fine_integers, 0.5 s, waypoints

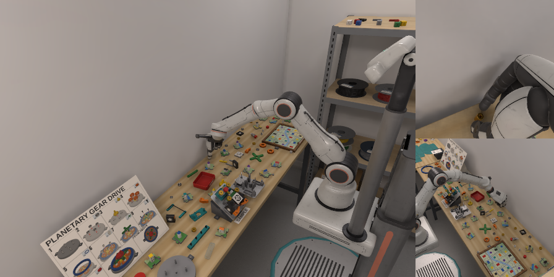R 802 -10 27, 12 11 -99, 64 -77 -1, 9, tips 21 45 176, 22 88 178, 9 62 106, -14 57 94, -30 56 85. Base. Camera -60 1024 1004, 54 -65 -54, -80 -60 -8
80237,-1030,2656,-28846,-10477,-2380,920,2137,4455,17630,2219,8816,17763,894,6195,10604,-1400,5731,9413,-2987,5574,8456,0,0,0

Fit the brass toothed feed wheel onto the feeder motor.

80199,-1018,2059,-28864,-10460,-2446,390,2141,4852,17627,2219,8516,17764,879,6245,10546,-1414,5773,9393,-2952,5574,8459,-9,0,-1
